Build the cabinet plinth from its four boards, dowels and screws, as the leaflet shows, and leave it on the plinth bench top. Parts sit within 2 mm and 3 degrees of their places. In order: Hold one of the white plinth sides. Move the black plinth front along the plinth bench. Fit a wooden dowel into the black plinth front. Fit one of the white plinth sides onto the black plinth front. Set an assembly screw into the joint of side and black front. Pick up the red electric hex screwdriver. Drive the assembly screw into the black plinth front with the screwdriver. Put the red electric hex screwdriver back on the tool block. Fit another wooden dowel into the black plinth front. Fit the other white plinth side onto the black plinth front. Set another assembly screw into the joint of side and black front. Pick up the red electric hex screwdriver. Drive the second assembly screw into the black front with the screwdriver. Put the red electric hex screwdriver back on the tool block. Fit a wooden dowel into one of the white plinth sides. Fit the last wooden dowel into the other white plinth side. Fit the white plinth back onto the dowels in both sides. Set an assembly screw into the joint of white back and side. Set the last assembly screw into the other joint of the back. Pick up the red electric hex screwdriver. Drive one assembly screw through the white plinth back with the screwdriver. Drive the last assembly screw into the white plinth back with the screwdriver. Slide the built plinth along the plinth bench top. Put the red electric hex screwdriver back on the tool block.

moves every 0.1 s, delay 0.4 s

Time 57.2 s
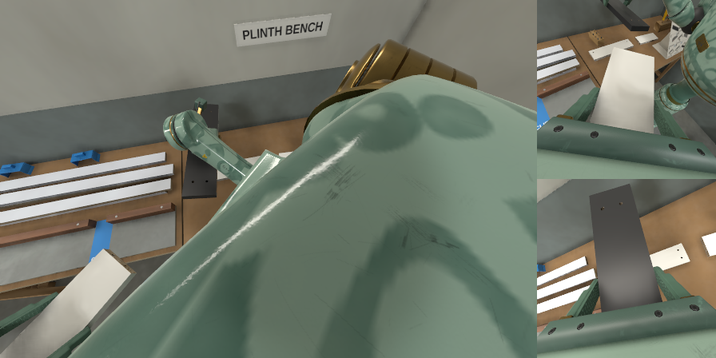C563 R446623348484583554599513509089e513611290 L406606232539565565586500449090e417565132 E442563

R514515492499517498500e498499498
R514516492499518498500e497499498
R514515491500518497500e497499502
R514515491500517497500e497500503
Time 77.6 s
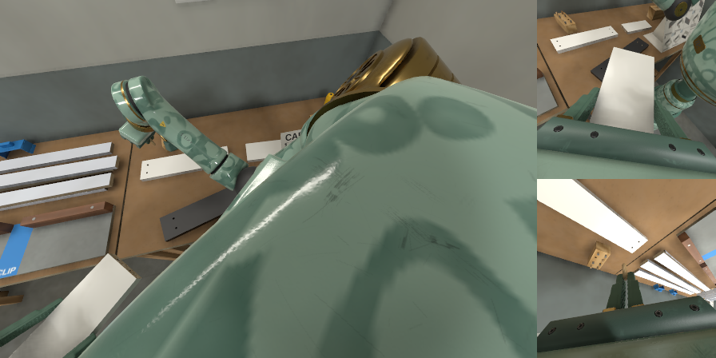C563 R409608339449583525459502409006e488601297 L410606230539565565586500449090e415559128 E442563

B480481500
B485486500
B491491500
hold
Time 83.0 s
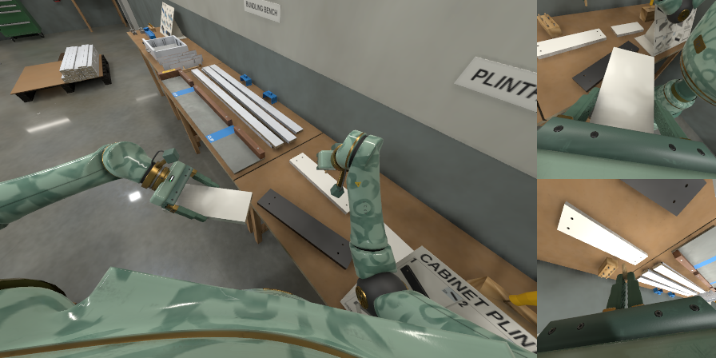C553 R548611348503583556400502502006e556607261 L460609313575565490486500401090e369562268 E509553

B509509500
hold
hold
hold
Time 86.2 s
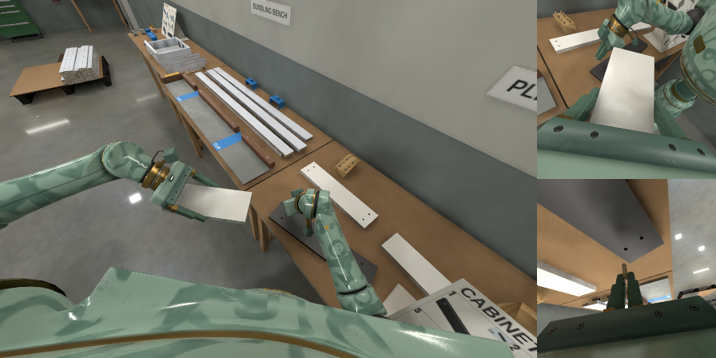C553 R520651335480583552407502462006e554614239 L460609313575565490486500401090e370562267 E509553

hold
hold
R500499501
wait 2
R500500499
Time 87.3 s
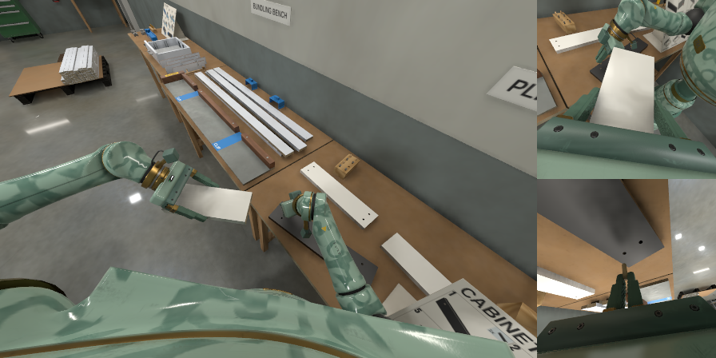C553 R519651336480583552407501462006e554614240 L460609313575565490486500401090e370562267 E509553

R499509501501500499500e500500500
R498510500e503500501
R499507500e503500501
R500503500e502500501
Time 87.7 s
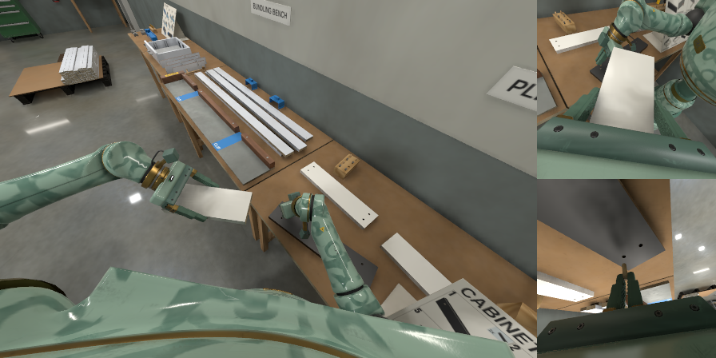C553 R519654336480583552407501462006e553614239 L460609313575565490486500401090e370562267 E509553

hold
hold
hold
R500499500
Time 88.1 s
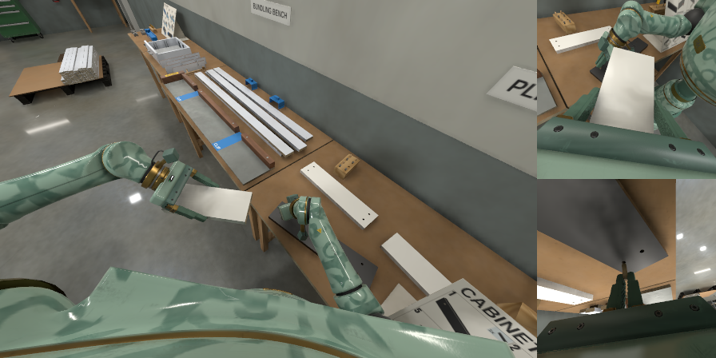C553 R518658336481583553407503462006e554614240 L460609313575565490486500401090e370562267 E509553

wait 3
R500502500
R500505500
R500506500
R500505499
R500503499
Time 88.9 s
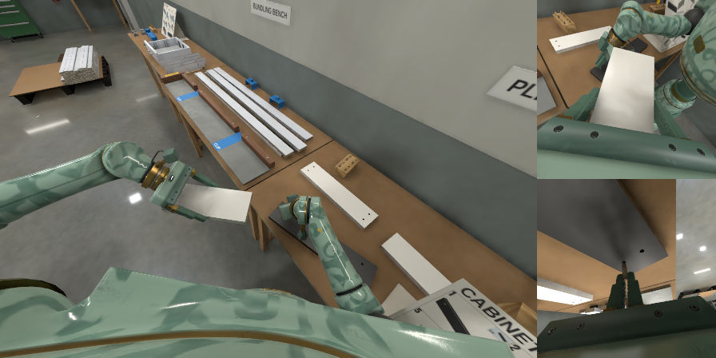C553 R518658337481583552407502462006e554614240 L460609313575565490486500401090e370562267 E509553

hold
hold
R500505499
R500507500
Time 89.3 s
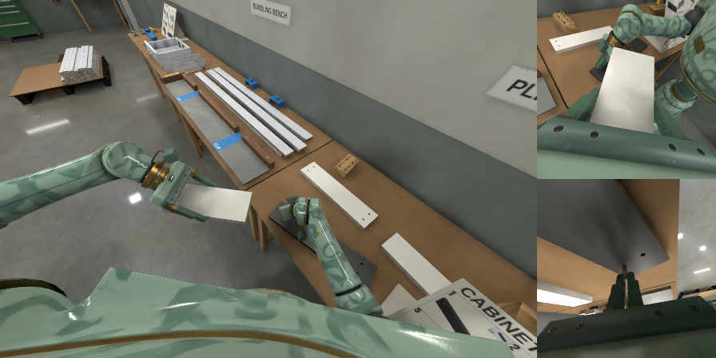C553 R518660337481583553407503462006e553614240 L460609313575565490486500401090e370562267 E509553

R500509500
R500510501
R499511501e502499503
R499512502e505499504
Re503500503
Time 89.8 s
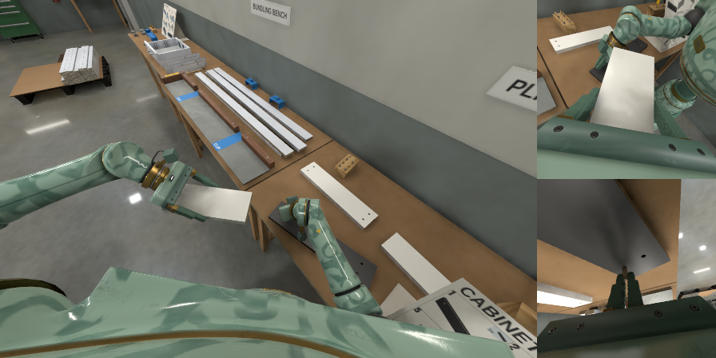C553 R518660337481583553407502462006e553614240 L460609313575565490486500401090e370562267 E509553

hold
R500510501499501500500
hold
hold
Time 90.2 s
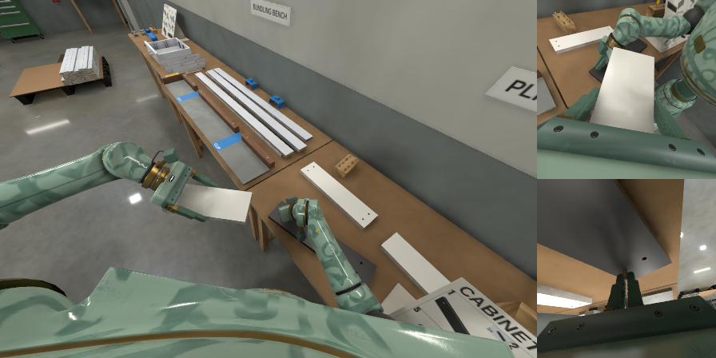C553 R518662338481582553407503462006e554614241 L460609313575565490486500401090e370562267 E509553

R500505500499500500500
R500500500500500500516e496500497
R500499500e495500497
hold
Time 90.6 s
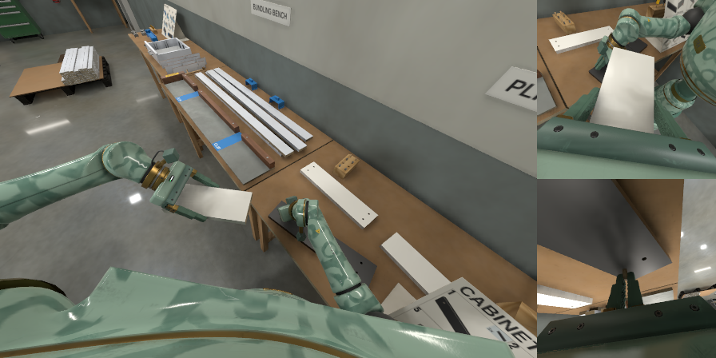C553 R518662338481582554407503463006e554614241 L460609313575565490486500401090e370562267 E509553

hold
hold
R500495500
R500489500
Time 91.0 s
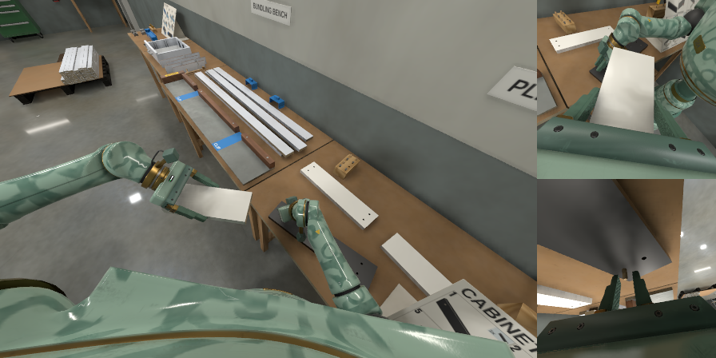C553 R518661337481582554407502463022e553614240 L460609313575565490486500401090e370562267 E509553

R500485500
R500484500
R500490500
hold
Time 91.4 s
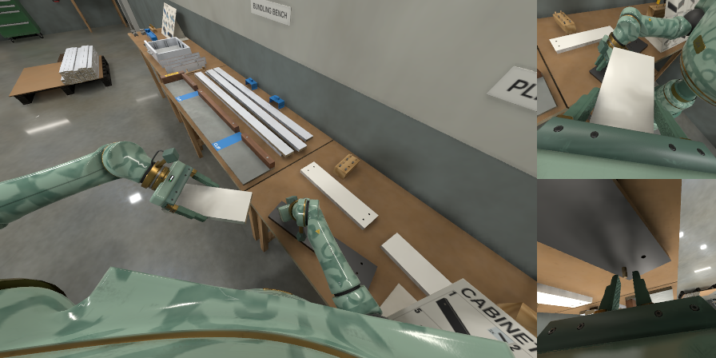C553 R518660337481582554407502463022e553614240 L460609313575565490486500401090e370562266 E509553

hold
hold
hold
R501500499
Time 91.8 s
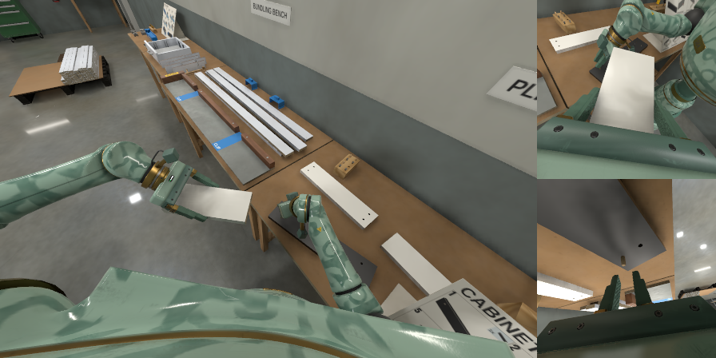C553 R518655337481582554407503463022e553614240 L460609313575565490486500401090e370562267 E509553

hold
hold
R500500499
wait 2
R500484499500499499500
R500467497500499498500
R500455496500499497500
R500449495500499497500e499497510
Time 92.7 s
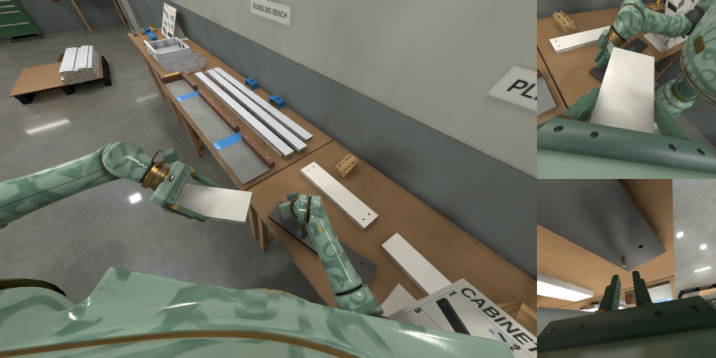C553 R518655337481582554407503463022e553614240 L460609313575565490486500401090e370562267 E509553

R499446494500499498500e495496512
R498447491e496496514
R497450484e499497512
R495456475500501500500e503498508
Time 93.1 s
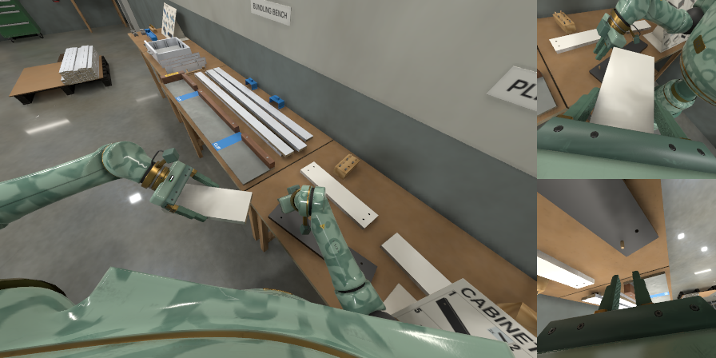C553 R518637335483583554408506462022e554613242 L460609313575565490486500401090e370562267 E509553

R493471462500501501500e507502493
R492490454500501503500e507507476
R493506458499501503500e503509465
R495515467499501503500e501507463
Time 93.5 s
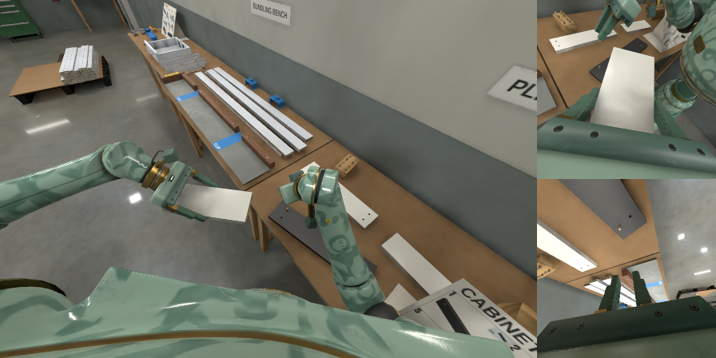C553 R517616328484583554408507462022e553612247 L460609313575565490486500401090e370562266 E509553

R497511482
R499504494
hold
hold
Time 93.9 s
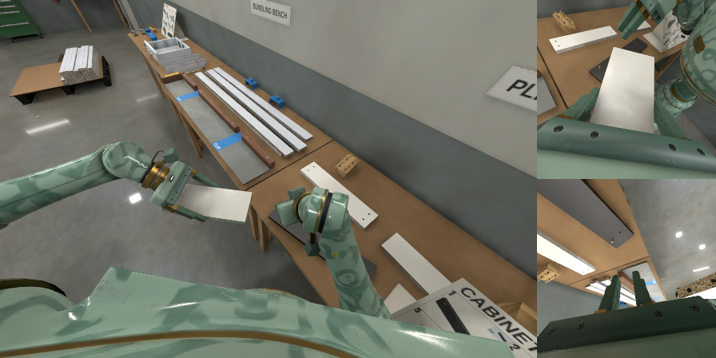C553 R514615313482582554407504463022e555614238 L460609313575565490486500401090e370562267 E509553

hold
B497496496
B491489488
B485481479
B480474472
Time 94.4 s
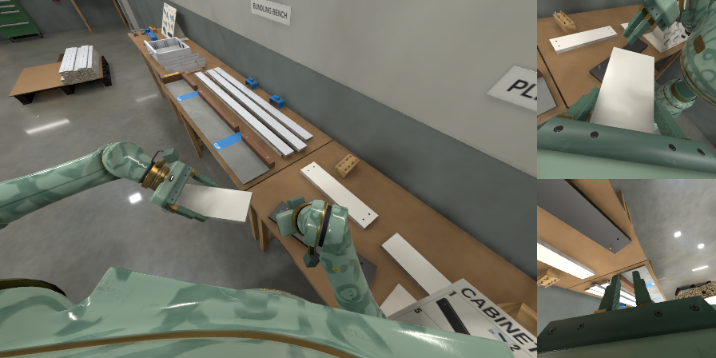C553 R513617310481582554407503463022e555615231 L460609313575565490486500401090e370562266 E509553

B476469466
B473466462
B472464460
B472464461
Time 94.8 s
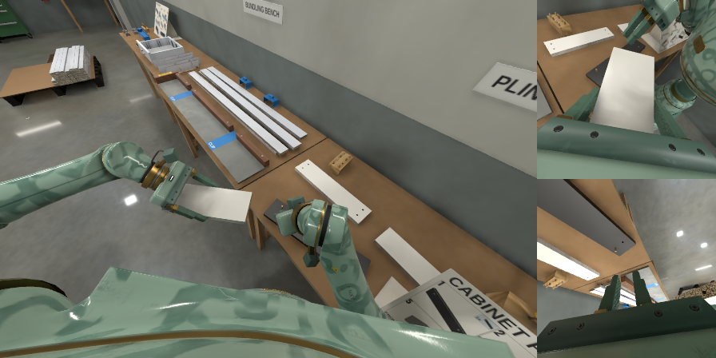C553 R514618310481582554407503463022e556615231 L460609313575565490486500401090e371562266 E509553

B473466463
B476469466
B480474472
B485481479
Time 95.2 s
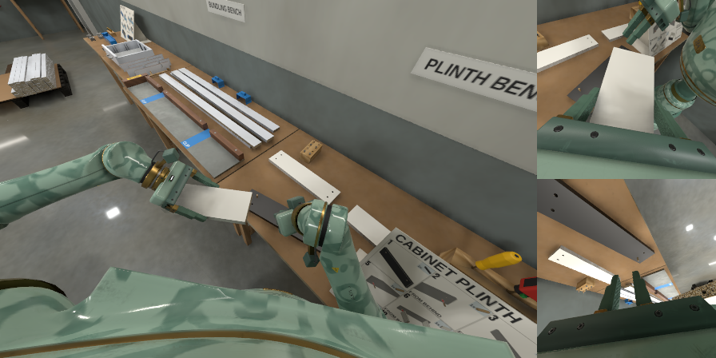C553 R513617310481582554407503463022e555615232 L460609313575565490486500401090e371562266 E509553

B491489487
hold
hold
hold
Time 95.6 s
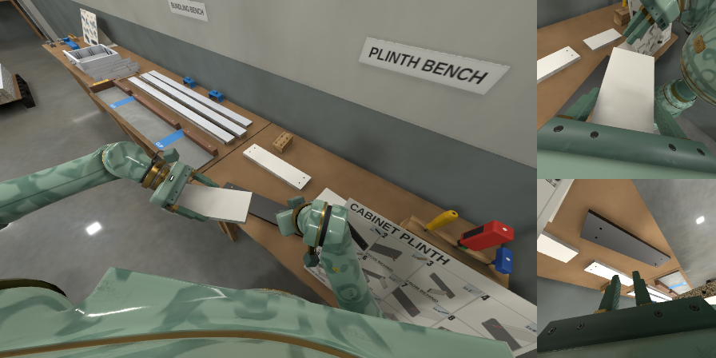C553 R513617310481582554407502463022e555615231 L460609313575565490486500401090e371562267 E509553

hold
hold
L500493492492501494500
L499486485483502488500
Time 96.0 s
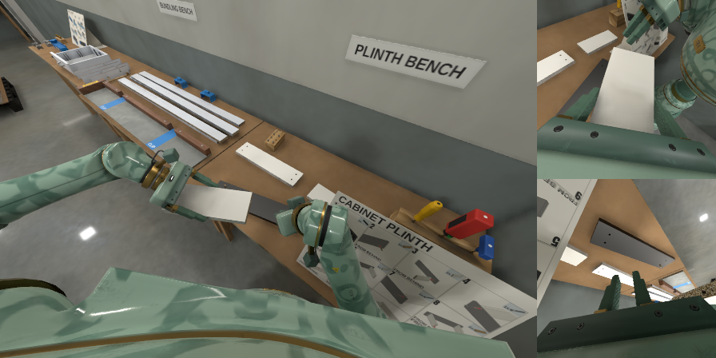C553 R513617310481582554407503463022e555615232 L460609313575565490486500401090e370562267 E509553

L498481480478503483500
L499477478476504480500
L499475477475504478500
L498475478475505477500
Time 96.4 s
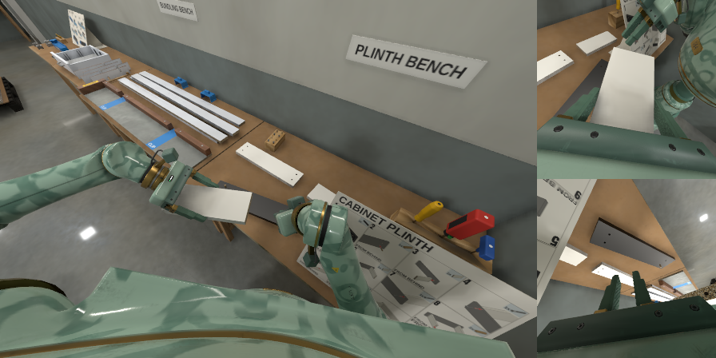C553 R513617310481582554407503463022e555615232 L460607311579559484485492401090e370562266 E509553

L496475479476506477500
L495475480477506476500
L495474482478506475500
L494473485478506475500
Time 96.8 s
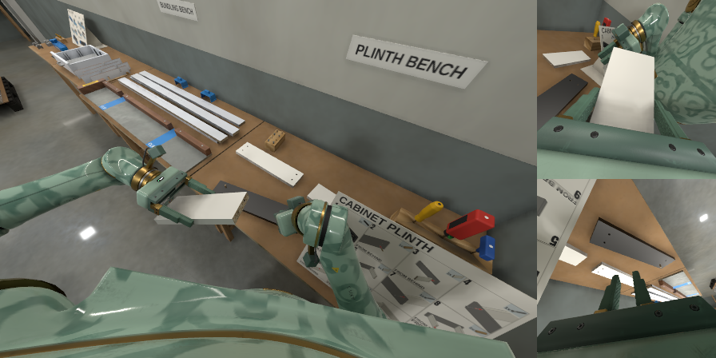C553 R513617310481582554407503463022e555615232 L460599303590529466476468409090e371565264 E509553

L493472494478507475500
L493474503479507475500
L494480515480506474500
L495486523480505474500
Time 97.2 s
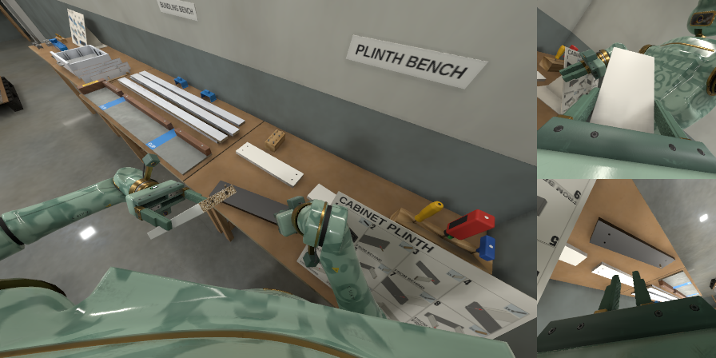C553 R513617310481582554407503463022e555615232 L457586293587476457451451428090e374574260 E509553

L495491527480505474500
L495495528480504473500
L496498528480504473500
L496501528480504473500
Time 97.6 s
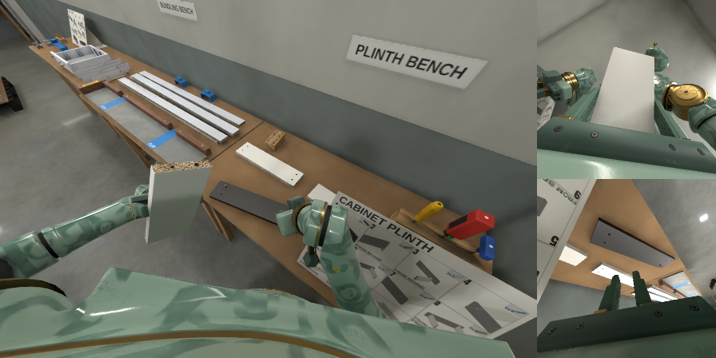C553 R513617310481582554407503463022e555615232 L454577297565433465426456449090e384589260 E509553

L496504528480503473500e532520502
L496507528480502474500
L496509528480502474500
L497511527480502474500
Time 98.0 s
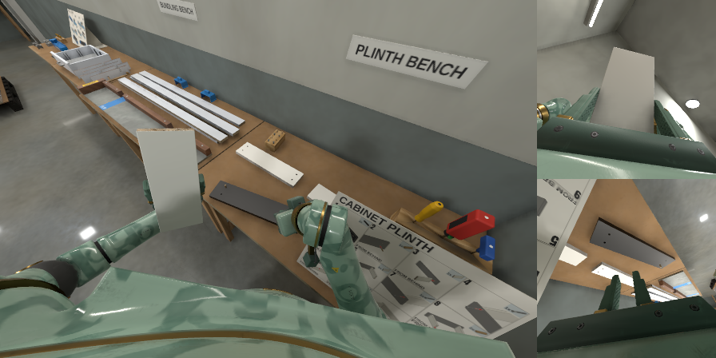C553 R513617310481582554407503463022e555615232 L452575309529405487409477464090e400602261 E509553

L497514526479501474500
L497517525478501474500e521507500
L498518524478500475500e519505502
L499519523478500476500e518504502
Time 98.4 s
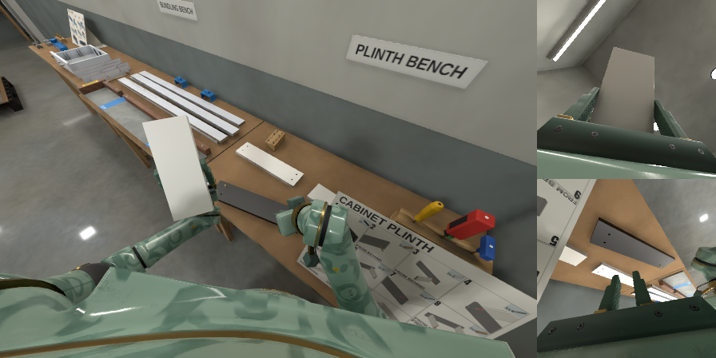C553 R513617310481582554407503463022e555615232 L449578320493401512405502469090e410607261 E509553

L500521522478500476500e517503502
L501522522477500476500e516503504
L501522521476499477500e515502505
L501523520476499478500
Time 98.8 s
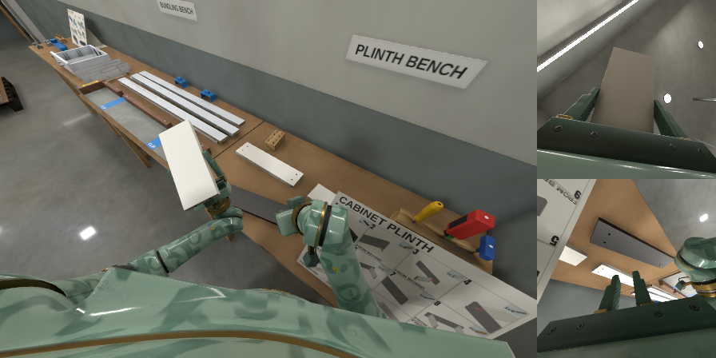C553 R513617310481582554407503463022e555615232 L447587332453424545413532462090e423611261 E509553

L502524519475499478500
L503524518475499479500
L504524517474498480500
L504525517474498480500e519497513
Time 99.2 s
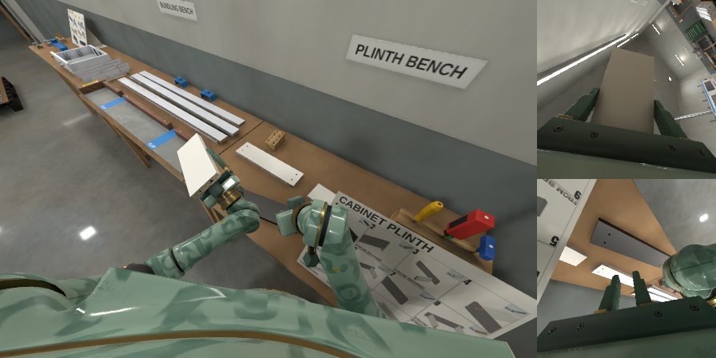C553 R513617310481582554407503463022e555615232 L447598342430466563429544445090e430612263 E509553

L505525515473499481500e519495516
L505524514473499482500e521494517
L505524514472498483500e524491520
L505523513472498484500e524488524
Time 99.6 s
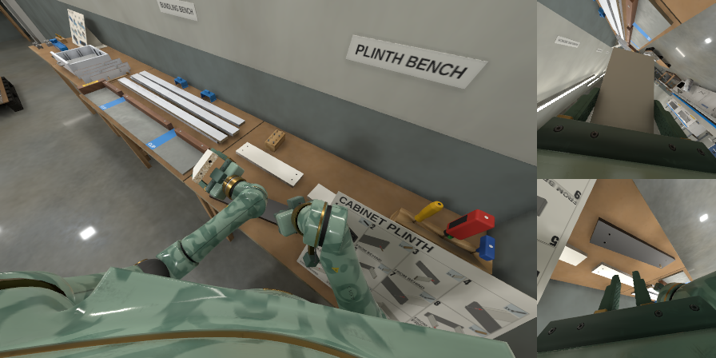C553 R513617310481582554407503463022e555615232 L448608349424509565444541428090e436612266 E509553

L506520511475499486500
L505516508480500489500
L503508504489500494500
hold
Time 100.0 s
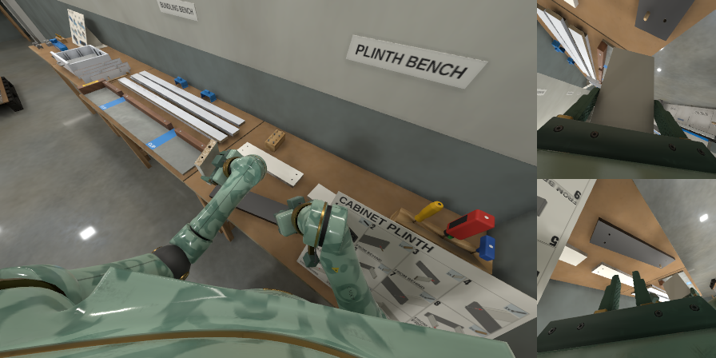C553 R513618310481582554407503463022e555615232 L449622356433559544457517411090e448608277 E509553

hold
hold
hold
hold
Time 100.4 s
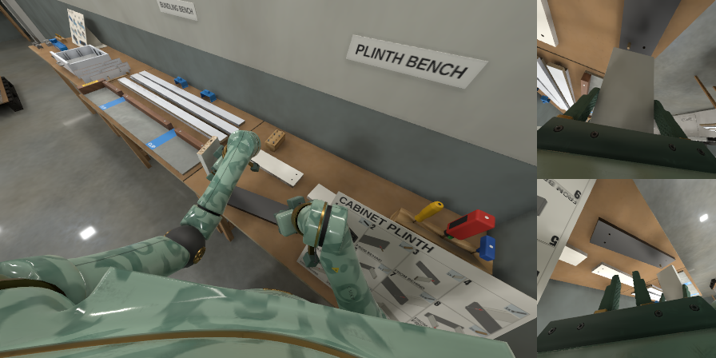C553 R513617310481582554407503463022e555615231 L451628359442577526459500409090e452604282 E509553

L498504499500500501500
L497508499499500502500
L496510499499500502500
L497509500499500502500
L498506499
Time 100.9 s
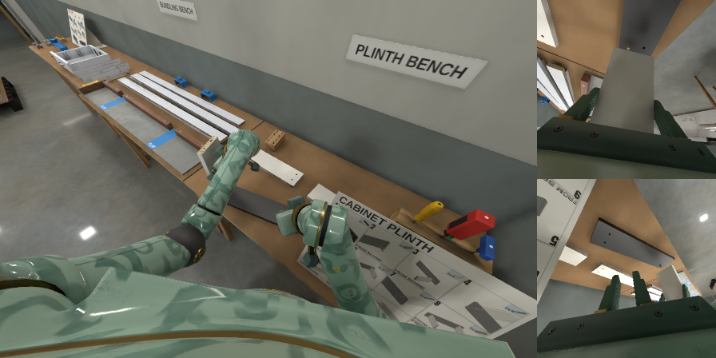C553 R513617310481582554407503463022e555615232 L451628359441577526459500409090e452604282 E509553

hold
hold
hold
hold
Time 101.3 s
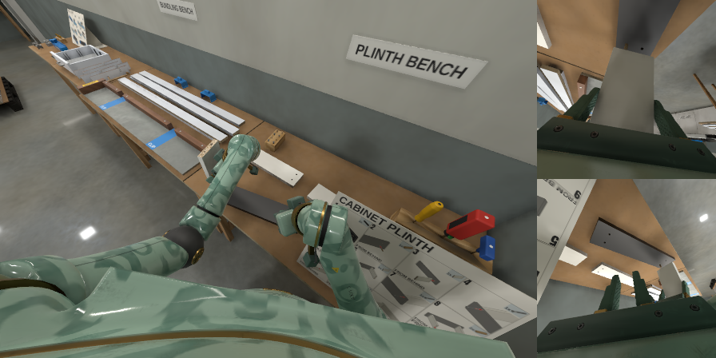C553 R513617310481582554407503463022e555615232 L449632359439575525460497409090e451605282 E509553

L501499500
L502499500
hold
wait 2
L500501500
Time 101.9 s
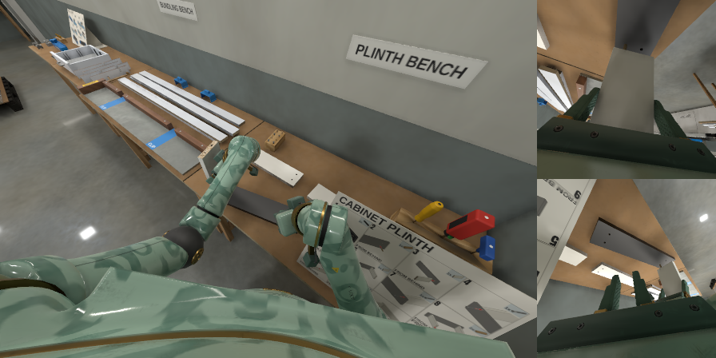C553 R513617310481582554407503463022e555615232 L449633359439575525460498409090e451605282 E509553

L500504500
L500506500
L500505499
L500502499
hold
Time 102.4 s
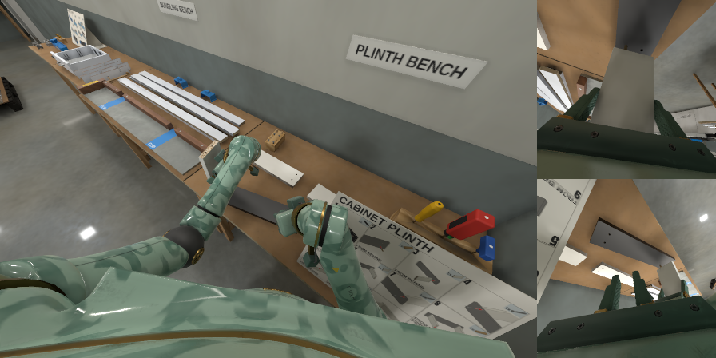C553 R513617310481582554407503463022e555615232 L449633359439575525460498409090e451605282 E509553

hold
L500503500
L500506500
L500507499
